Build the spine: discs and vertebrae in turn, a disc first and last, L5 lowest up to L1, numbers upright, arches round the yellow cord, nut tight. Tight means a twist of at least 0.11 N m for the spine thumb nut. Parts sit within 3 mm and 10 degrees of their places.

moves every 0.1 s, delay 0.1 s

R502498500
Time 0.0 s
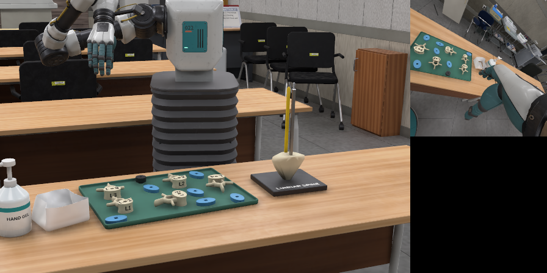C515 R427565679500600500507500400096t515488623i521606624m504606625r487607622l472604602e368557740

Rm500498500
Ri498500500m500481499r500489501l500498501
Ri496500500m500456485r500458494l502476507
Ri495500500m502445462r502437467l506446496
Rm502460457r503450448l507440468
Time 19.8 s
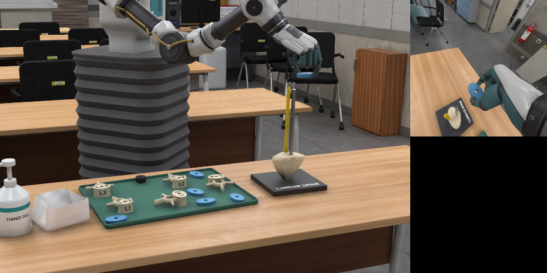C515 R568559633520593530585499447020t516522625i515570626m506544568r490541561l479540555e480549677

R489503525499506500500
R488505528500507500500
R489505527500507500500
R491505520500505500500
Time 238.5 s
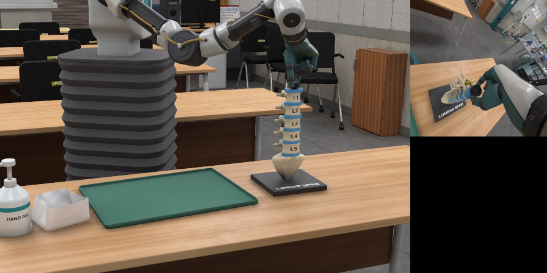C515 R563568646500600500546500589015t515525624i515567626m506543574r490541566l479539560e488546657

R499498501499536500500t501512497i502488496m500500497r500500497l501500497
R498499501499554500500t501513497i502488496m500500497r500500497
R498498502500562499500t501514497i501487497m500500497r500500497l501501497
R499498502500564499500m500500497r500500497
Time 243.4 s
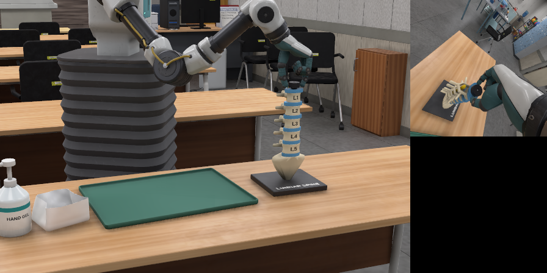C515 R562569646500600499585501552021t515521624i515572626m507543574r490540566l479539560e481556658

R499497502501452500500t500504500i500495500
R499497502501473499500
Rt500503500i500495500
Rt500499500i500499500
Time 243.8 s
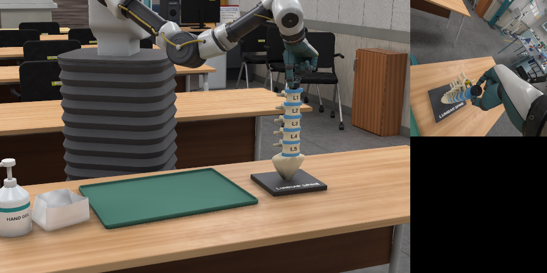C515 R563568646500600500547500588016t515525624i515567626m506543574r490540566l479539560e488547657

Rt500505499i500494498m500500499r500500499l500501499
Rt501512497i501488496m501500497r500500497l501500498
Rt501516496i502483495l501500497
Rm500500497r500500497l501501497
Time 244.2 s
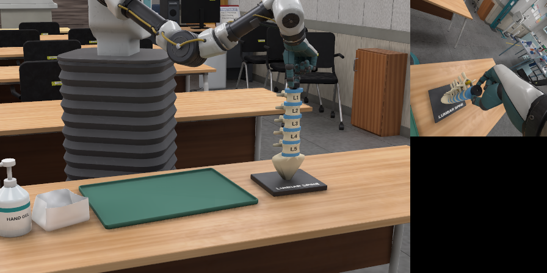C515 R562568646500600500547499588013t515526624i515566625m506543572r490540564l479539558e488547657

R499498501499509500500t501515496m500500497r500500497l501501497
R499498501499524500500m500500497r500500497
R499498501500538500500m500500497r500500497l500500498
R499498500500544500500m500500497r500501497l500500498
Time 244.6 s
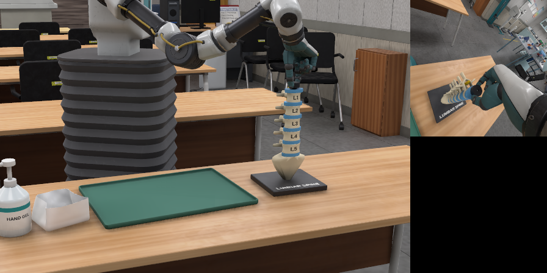C515 R562568646500600499561500579012t514527624i515565625m507543568r490540560l479540555e483552657

R499498500500546500500
R499498501500545500500t503515496m500500497r500501498l500501498
R499498501500546500500
R499498501500546500500
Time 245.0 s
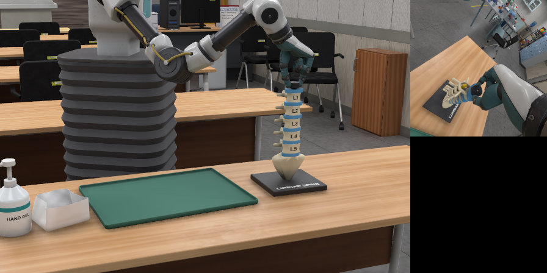C515 R562569646500600500595500533012t513527624i515565625m507543565r490541558l479541552e477562661

R499498501499546500500t505515496m500501499r500501499l500501499
R499498501499546500500
R499498501499546500500
R498498500499546500500t506515496m500501499r499501499
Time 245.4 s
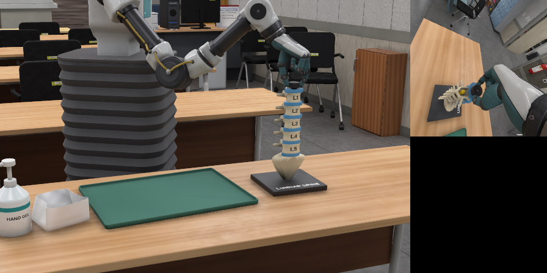C515 R563569646500600501597500475013t512527624i515565625m507544563r490542557l478542551e479567675

R498498500499547500500
R498498501499547500500
R498498501499546501500
R498498501500546501500
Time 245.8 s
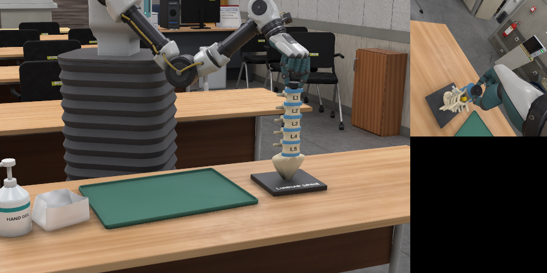C515 R563569646501600500566500425013t513527623i515566625m507545563r490543556l478542551e485565688

R498498501500546500500
R498498501500547500500
R498497501499543500500
R498497501499539501500t508515496
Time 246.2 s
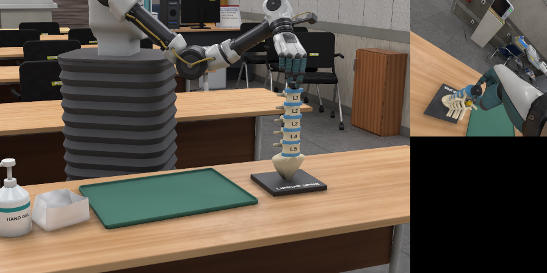C515 R563569646501600500514500401013t513527623i516565625m507545563r490543556l478542551e492558692

R498498502500532501500
R498497502500526500500
R498497502500517500500
R498497502500509500500
